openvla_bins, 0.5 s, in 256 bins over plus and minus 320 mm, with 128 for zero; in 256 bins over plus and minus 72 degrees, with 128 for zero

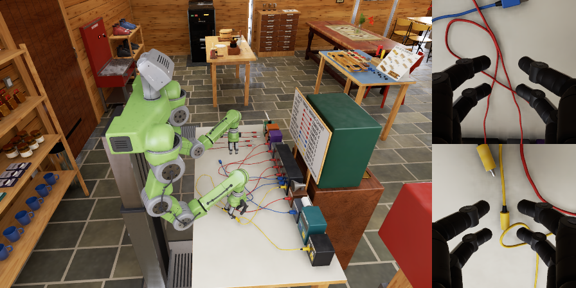R 103 353 1352, -1 79 62, 86 -31 41, 30, tips 19 -23 146, 18 23 146, -18 23 146, -18 -23 146. L 111 42 1702, 2 82 57, -6 -57 82, 30, tips 18 23 147, 18 -23 147, -18 -23 147, -18 23 147. Base. Camera 1918, -3 -82 -57

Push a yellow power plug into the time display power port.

127 130 133 127 128 128 50 128 129 128 128 127 128 128 127 128 128 129 128 128 128 128 128 128 128 61 128 128 128 128 128 128 128 128 128 128 128 128 128 128 128
